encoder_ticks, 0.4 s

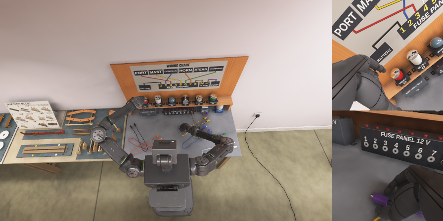R joints 52 51 -90 100 25 -22 93, 506 -114 12, -2 58 -82, 100 3 0, 15, tips 13 20 105, 13 59 106, 6 37 62, -8 34 56, -18 33 50. L joints 141 42 -120 105 95 -68 59, 531 169 431, 0 0 -100, -100 0 0, 60, tips 13 11 103, 13 -88 104, 5 -37 63, -8 -34 55, -18 -32 50. Torso joints 753. Base. Camera -166 -61 1538, 50 5 -87, -1 -100 -6
2645,2625,1023,3182,2329,1800,3108,15,13,20,105,13,59,106,6,37,62,-8,34,56,-18,33,50,3651,2530,688,3238,3133,1272,2715,60,13,11,103,13,-88,104,5,-37,63,-8,-34,55,-18,-32,50,753,0,0,2048

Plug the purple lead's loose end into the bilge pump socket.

2643,2624,1024,3181,2328,1800,3109,7,13,25,105,13,52,106,6,37,62,-8,34,55,-18,33,50,3651,2529,688,3238,3133,1272,2715,60,13,10,103,13,-89,104,5,-36,63,-9,-34,55,-18,-32,50,753,0,0,2048
